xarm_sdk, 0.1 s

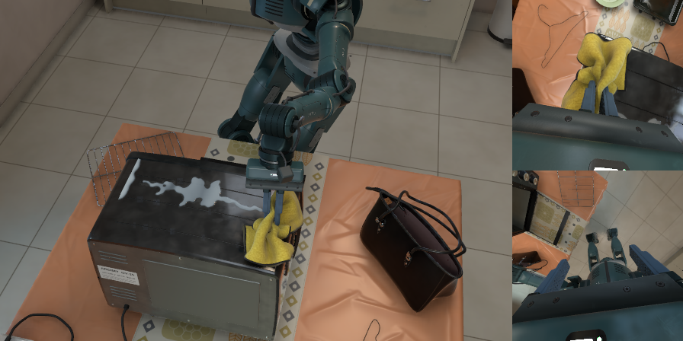R 352 2 1375, 0 0 -100, 0 -100 0, 110. L 539 672 1089, 26 34 -90, 80 -59 0, 10. Camera 980 1274 2041, -37 -56 -74, -84 54 2
right.set_servo_cartesian([352.3, 1.5, 1374.7, -179.8, -0.1, 0.0])
right.set_gripper_position(850)
left.set_servo_cartesian([539.1, 671.9, 1088.5, 179.8, -25.2, 53.6])
left.set_gripper_position(76)

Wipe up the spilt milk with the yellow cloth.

right.set_servo_cartesian([352.4, 1.6, 1374.7, -179.9, -0.1, 0.0])
left.set_servo_cartesian([538.9, 671.9, 1088.2, 179.9, -25.2, 53.6])
left.set_gripper_position(42)
